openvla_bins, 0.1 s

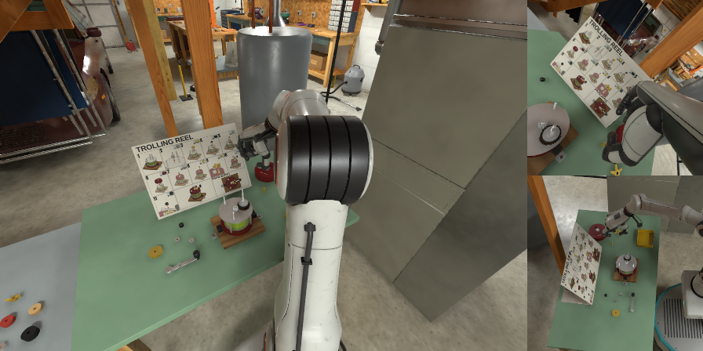R -39 -44 867, 0 76 65, -72 -45 53, 26, tips 23 33 154, 24 100 156, 9 62 105, -14 57 94, -30 55 85. Base. Camera 722, 0 -77 -63

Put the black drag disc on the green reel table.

125 133 120 129 125 126 49 128 128 128 128 128 128 128 128 128 128 128 128 128 128 128 128 128 128
